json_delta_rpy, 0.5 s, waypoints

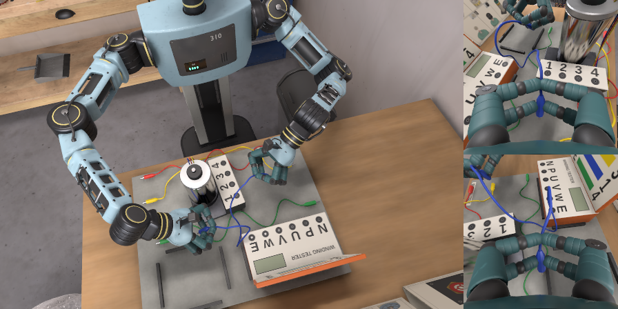R 615 -135 113, 11 72 -69, 98 -18 -4, 0, tips 19 -5 109, 19 7 109, -19 11 107, -19 -11 107. L 527 16 128, 26 -74 -62, -96 -27 -8, 0, tips 19 6 108, 19 -6 108, -19 -11 108, -19 10 108. Base. Camera 818 -99 848, -47 9 -88, 31 95 -7

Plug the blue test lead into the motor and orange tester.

{"right": {"position": {"x": 38.3, "y": 99.8, "z": 23.0}, "rotation": {"roll": 22.1, "pitch": -4.8, "yaw": -4.5}, "thumb": {"thumb_x": 0.0, "thumb_y": 12.6, "thumb_z": -11.5}, "index": {"index_x": 0.0, "index_y": -18.4, "index_z": -17.4}, "middle": {"middle_x": 0.0, "middle_y": -15.2, "middle_z": -12.7}, "ring": {"ring_x": 0.0, "ring_y": 15.9, "ring_z": -13.3}}, "left": {"position": {"x": 1.6, "y": -62.1, "z": 9.0}, "rotation": {"roll": -24.5, "pitch": -4.3, "yaw": 6.5}, "thumb": {"thumb_x": 0.0, "thumb_y": -10.8, "thumb_z": -8.9}, "index": {"index_x": 0.0, "index_y": 16.2, "index_z": -15.2}, "middle": {"middle_x": 0.0, "middle_y": 17.3, "middle_z": -14.4}, "ring": {"ring_x": 0.0, "ring_y": -17.0, "ring_z": -14.4}}, "base": {"forward": -0.1, "left": 0.0, "turn_left": 0.0}}
